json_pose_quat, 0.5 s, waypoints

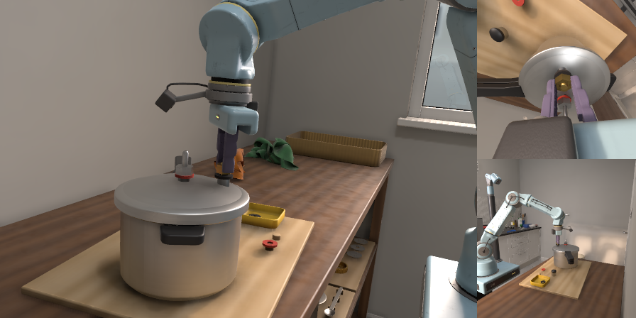R 500 276 194, 1 1 -100, -69 72 0, 20. Camera 220 852 335, 40 -89 -21, -90 -42 8
{"arm": {"position": [0.500, 0.276, 0.194], "rotation": [0.005, -0.374, 0.928, 0.001], "gripper": 0.020}}

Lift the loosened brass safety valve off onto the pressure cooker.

{"arm": {"position": [0.504, 0.284, 0.194], "rotation": [0.007, -0.694, 0.720, -0.002], "gripper": 0.000}}
